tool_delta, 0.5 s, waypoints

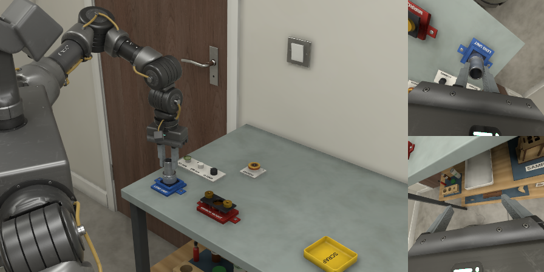R 77 932 896, 23 68 70, 79 29 -54, 110. L -116 799 1365, 0 100 0, -91 0 42, 29. Base. Camera 1699, -1 46 89, 100 2 0

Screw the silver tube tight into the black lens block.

R500500500 L500500500500500501515 B500500500
